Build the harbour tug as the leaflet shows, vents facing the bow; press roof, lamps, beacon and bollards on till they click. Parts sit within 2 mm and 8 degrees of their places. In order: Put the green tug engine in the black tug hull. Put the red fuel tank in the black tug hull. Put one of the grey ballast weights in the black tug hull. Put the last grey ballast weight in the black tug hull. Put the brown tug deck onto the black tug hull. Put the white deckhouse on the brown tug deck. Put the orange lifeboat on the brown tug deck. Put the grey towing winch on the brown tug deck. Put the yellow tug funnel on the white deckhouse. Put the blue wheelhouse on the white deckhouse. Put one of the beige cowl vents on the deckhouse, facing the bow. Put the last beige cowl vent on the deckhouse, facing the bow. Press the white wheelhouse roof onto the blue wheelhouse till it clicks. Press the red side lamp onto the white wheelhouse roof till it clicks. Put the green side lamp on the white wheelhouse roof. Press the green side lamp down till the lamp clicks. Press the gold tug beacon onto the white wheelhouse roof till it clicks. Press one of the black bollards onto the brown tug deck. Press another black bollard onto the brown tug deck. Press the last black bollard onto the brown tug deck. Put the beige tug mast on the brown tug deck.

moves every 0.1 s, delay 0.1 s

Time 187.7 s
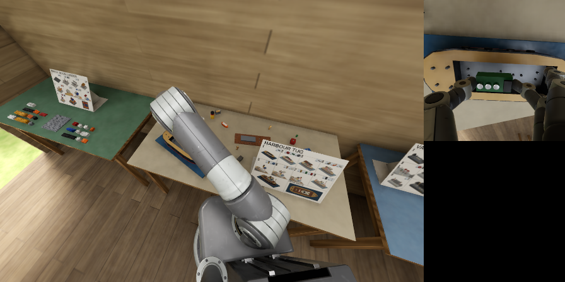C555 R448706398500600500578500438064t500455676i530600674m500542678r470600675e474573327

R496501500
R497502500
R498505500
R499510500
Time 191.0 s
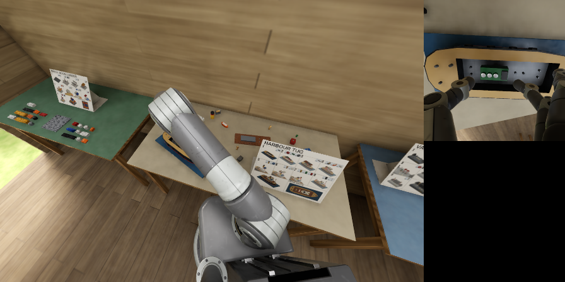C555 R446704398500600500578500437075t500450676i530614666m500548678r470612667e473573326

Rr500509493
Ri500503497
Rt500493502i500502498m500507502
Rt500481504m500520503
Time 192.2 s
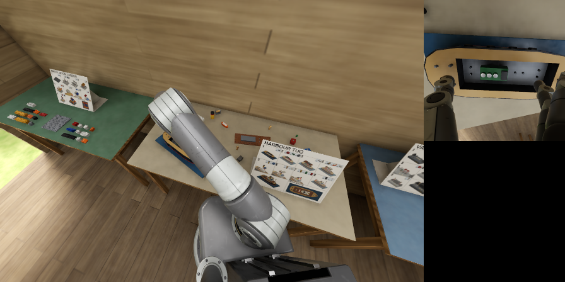C555 R446705398500600500578500437152t500408676i530622659m500590678r470624657e473574326

R513493501t500511500m500488500
R525492501500498500500t500510499m500489499
R535493502500495500500t500508499m500489499
R544495502500489500500t500507500m500489500
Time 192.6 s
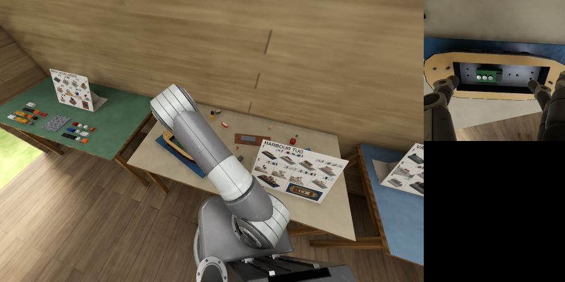C555 R452702399500600500579500438134t500420676i530621660m500577678r470624657e476570326

R551497503499484500500t500506500m500487500
R553498503499481500500t500507500m500487500
R553499502500479500500t500508499m500488500
R551500502500477500500t500508499m500488500
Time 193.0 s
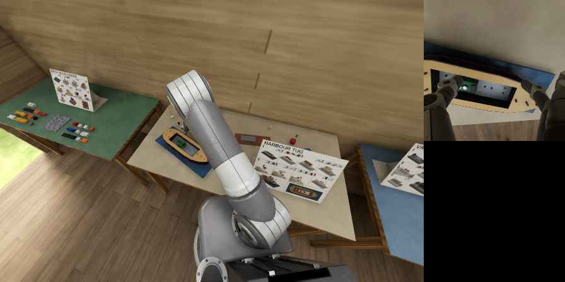C555 R473701400500600500590500457111t500427676i530621660m500562678r470624657e488563330

R550500502500476499500t500508500m500487499e536490513
R548501503500476499500t500509500m500488495
R547501503500475500500t500510500m500488489
R546502502499475500500t500510500m500487484
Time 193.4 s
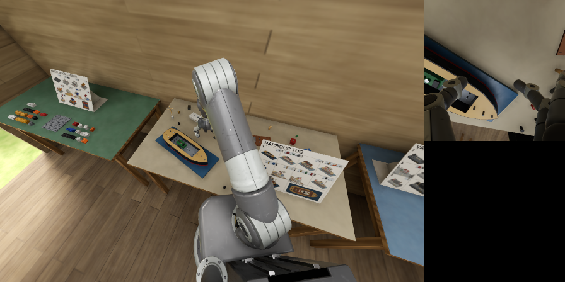C555 R495701401500600501600500493087t500436676i530621660m500547676r470624657e504558335

R546501502499474500500t500510500m500490487
R545501502500473500500t500510500m500497493
R544501502500473500500t500512493m500498498
R544502502500473500500t500512489
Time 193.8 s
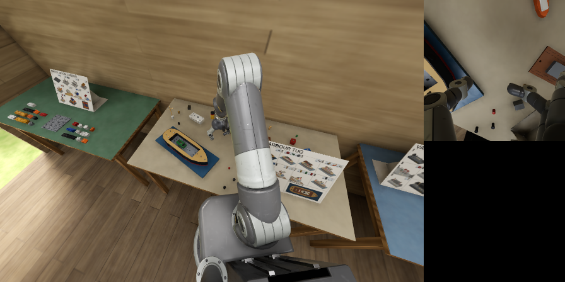C555 R516702402500600500594500534062t500447676i530621660m500533661r470624657e519556339

R544502502500473500500t500512485
R544502502500473500500t500510489
R543502502500473500500t500506499i500502498m500493497r500499501
R543502502500473500500t500496504i500504497m500500499r500500499
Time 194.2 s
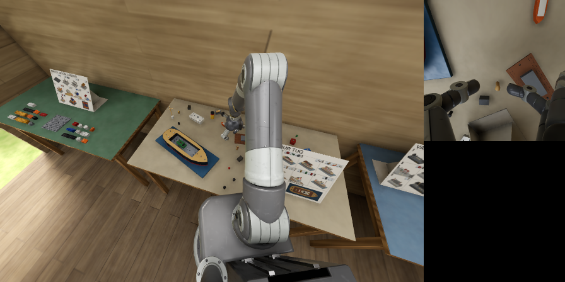C555 R535703403500600500572500570046t500463662i530621660m500532660r470624657e535556341

R543502502500473500500t500498499m500501500
R543502502500472500500t500501498i500503497m500499500r500500499
R543502502500472500500t500507497i500497502m500490497r500499501
R543503502500473500500t500502497i500501499m500502501r500505496
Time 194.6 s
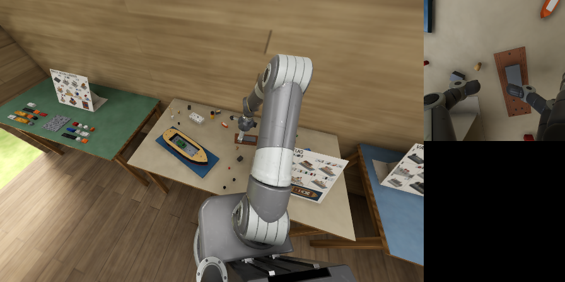C555 R554704404500600500536500593044t500463661i530624658m500531659r470620661e551558341

R543503502500473500500r500503497
R543503502500473500500m500507502r500505496
R544503502500473500500t500499499r500504496
R545503502500473499500
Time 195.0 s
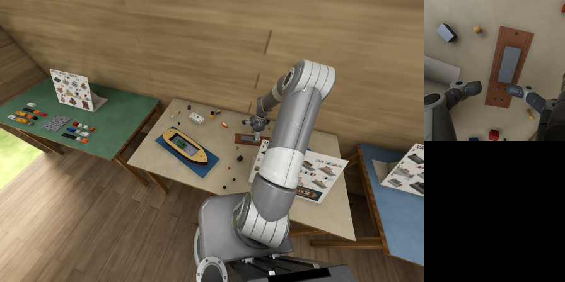C555 R573705405499600500494500600042t500466659i530624657m500532660r470620661e566562340

R545503502500474499500
R545503503501474500500r500505496
R547504502500475500500
R549504502500475500500r500504497e532520491
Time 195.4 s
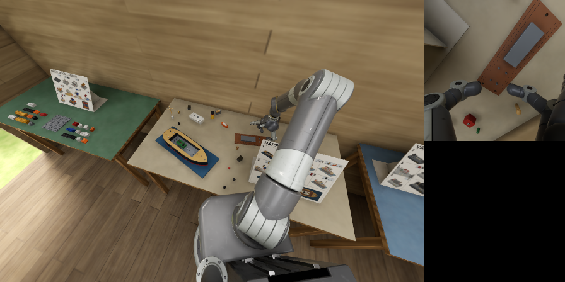C555 R593706406500600500454500589043t500465658i530624657m500532660r470622660e580568337

R548504503500476500500r500501499e532521490
R550505502500477500500e528523492
R551506502501478500500
R552507503501480500500
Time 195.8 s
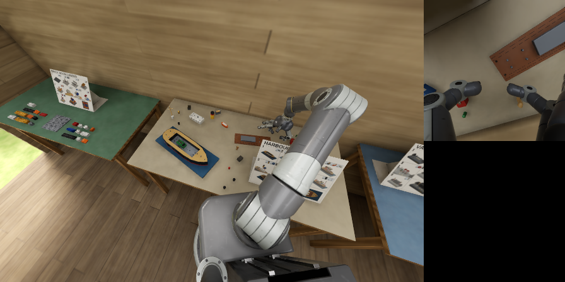C555 R615708407500600499425500566043t500465658i530624657m500532660r470624658e593577333

R554507503500482499500
R552509503500487499500
R549510502501492499500
R537511502
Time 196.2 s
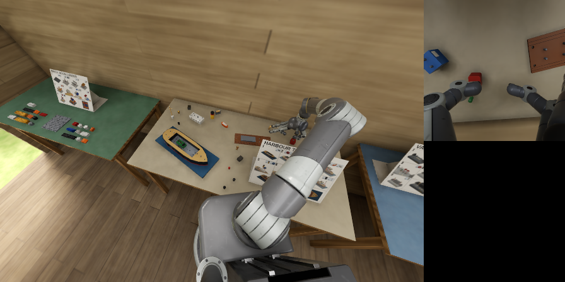C555 R638711408500600499410500544043t500465658i530624657m500532660r470623658e602591332

R524512501500499499500
R511508501
hold
R500499500
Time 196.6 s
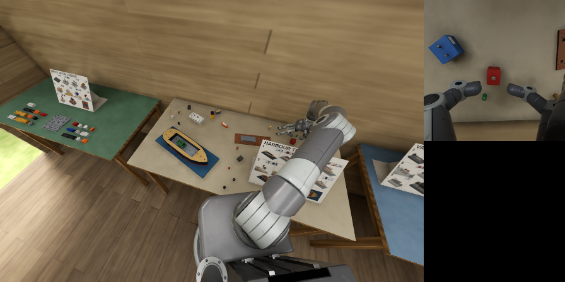C555 R650716408500600499409500540043t500465658i530624657m500532660r470623658e604603333

hold
R500501500
R500506501
R500512501
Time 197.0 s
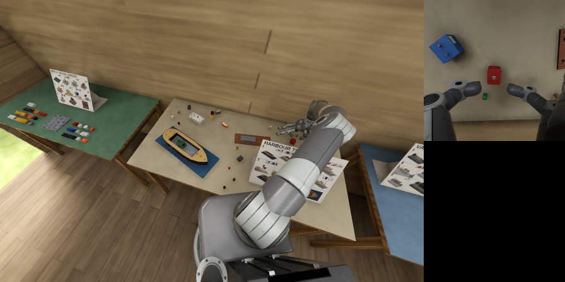C555 R650716409500600500409500541043t500465658i530624657m500532660r470623658e604602333

R501515501
R501515501501500500500
R500513500
R500511500
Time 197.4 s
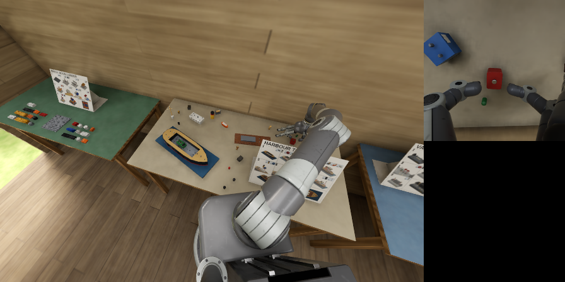C555 R650722409500600500409500541043t500465658i530624657m500532660r470623658e605608334

R500508500
R500505500
R500502500
hold
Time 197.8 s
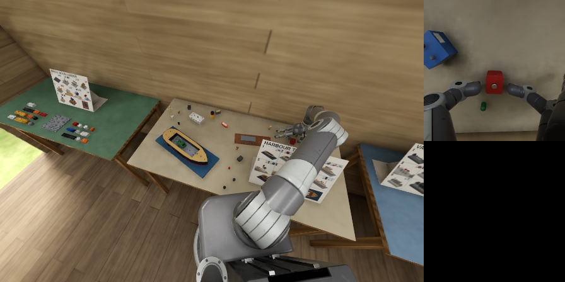C555 R651726409500600500409500541043t500465658i530624657m500532660r470623658e605610334

hold
Rt500506500m500496500
Rt500514500m500488500
Rm500488500
Rt500511500m500488500
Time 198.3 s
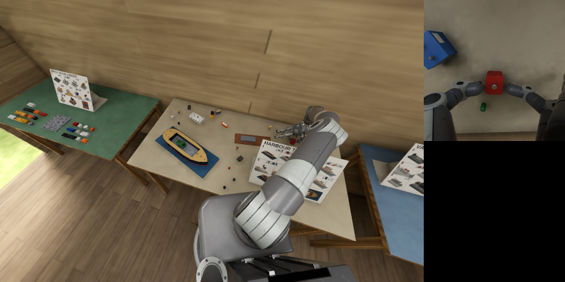C555 R651726409500600501409500541035t500470658i530624657m500529660r470623658e605610334

Rt500500499m500499500
Rt500497498i500499501m500496498r500501499
Rt500498497i500494505m500494496r500498502
Rt500501498i500493506m500493497r500496503
